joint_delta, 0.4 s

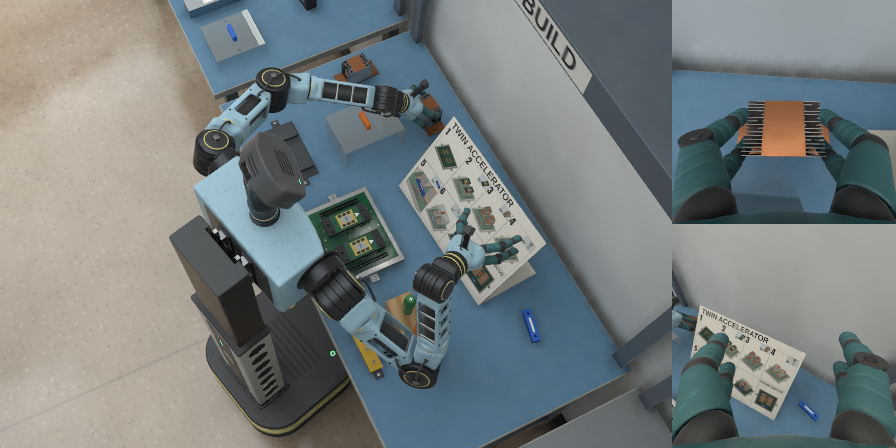R joints 17 47 43 144 -112 99 -86, 415 -353 1290, 92 11 -37, 20 -96 21, 112, tips 19 -66 131, 19 66 131, -19 66 131, -19 -66 131. L joints 72 26 -87 69 -134 46 -43, 703 118 945, 67 -13 -73, -19 -98 0, 69, tips 19 42 131, 19 -43 131, -19 -43 131, -19 42 131. Torso joints 755. Base. Camera -291 -677 2907, 26 32 -91, 77 -64 -1

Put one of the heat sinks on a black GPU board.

R498498501501499500499500 L556683518808628537364485t500465491i500554480m500553481r500447481 T501 B500500500
